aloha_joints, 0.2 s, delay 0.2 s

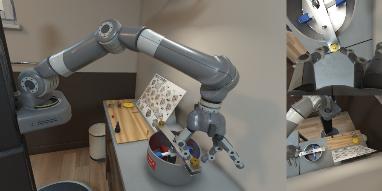R joints 38 53 -39 62 5 90 -58, 437 -585 169, 0 0 -100, 75 -66 0, 35, tips 0 -30 176, 30 124 157, 0 28 178, -30 124 157. Torso joints 778. Camera 24 -788 525, 58 73 -36, 80 -59 9
[0.657, 0.921, -0.688, 1.078, 0.089, 1.564, -1.008, 0.23, 0.000, -0.030, 0.176, 0.030, 0.124, 0.157, 0.000, 0.028, 0.178, -0.030, 0.124, 0.157, 0.778]

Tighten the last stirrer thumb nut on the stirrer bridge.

[0.756, 0.872, -0.472, 1.079, -0.066, 1.508, -1.783, 0.23, 0.000, -0.030, 0.176, 0.030, 0.124, 0.158, 0.000, 0.028, 0.178, -0.030, 0.124, 0.158, 0.778]
